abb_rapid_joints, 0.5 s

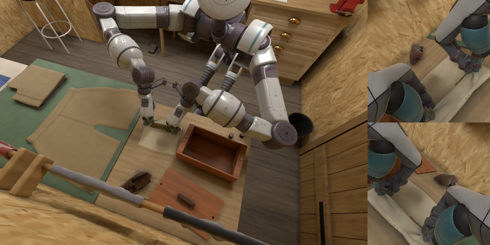R joints 134 49 -101 122 -116 56 -130, 687 -54 851, 0 1 -100, 84 54 0, 0, tips 20 51 153, 30 61 154, 5 62 154. L joints 109 44 -72 132 47 -99 81, 643 80 851, 0 0 -100, -100 -6 0, 0, tips 20 -49 153, 28 -66 156, 6 -62 154. Torso joints 277. Camera 974 356 1690, -40 -27 -88, -59 81 2
T_ROB_R: MoveAbsJ [134.2,48.5,-100.7,122.3,-115.8,56.1,-129.5], vmax, fine, tool0;
T_ROB_R: g_MoveTo 0.0;
T_ROB_R: Set_thumb [20.0,50.7,153.3];
T_ROB_R: Set_index [29.9,61.1,154.4];
T_ROB_R: Set_middle [5.4,62.2,154.2];
T_ROB_L: MoveAbsJ [108.7,44.3,-72.3,131.8,46.6,-98.7,81.2], vmax, fine, tool0;
T_ROB_L: g_MoveTo 0.0;
T_ROB_L: Set_thumb [19.8,-49.0,153.3];
T_ROB_L: Set_index [28.1,-65.7,155.7];
T_ROB_L: Set_middle [5.7,-62.0,153.8];
Set_torso [277.1];

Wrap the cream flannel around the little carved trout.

T_ROB_R: g_MoveTo 60.1;
T_ROB_R: Set_thumb [21.7,18.1,153.0];
T_ROB_R: Set_index [29.6,98.1,154.6];
T_ROB_R: Set_middle [6.3,98.2,154.8];
T_ROB_L: g_MoveTo 60.9;
T_ROB_L: Set_thumb [21.6,-16.6,153.4];
T_ROB_L: Set_index [29.4,-98.5,154.9];
T_ROB_L: Set_middle [5.6,-98.3,154.6];
